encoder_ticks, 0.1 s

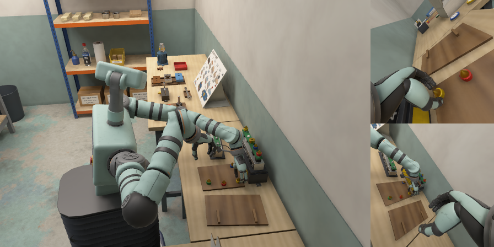R joints 95 114 -38 136 141 -96 74, 348 -273 334, 0 0 -100, 98 17 0, 42, tips 13 12 105, 18 66 105, 3 67 105. L joints 91 9 -68 43 117 -65 -23, 577 -142 32, 0 0 -100, -12 99 0, 29, tips 13 -20 104, 17 -61 105, 3 -63 105. Torso joints 196. Base. Camera 76 -1029 1002, 22 80 -55, 96 -27 -1
3123,3346,1618,3593,3647,960,2893,42,13,12,105,18,66,105,3,67,105,3080,2145,1280,2533,3382,1313,1789,29,13,-20,104,17,-61,105,3,-63,105,196,0,0,2048

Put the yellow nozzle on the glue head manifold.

3123,3346,1618,3593,3647,960,2894,42,13,11,105,18,66,106,3,67,105,3072,2135,1282,2517,3377,1319,1773,31,13,-17,105,17,-62,106,3,-62,106,196,0,0,2048
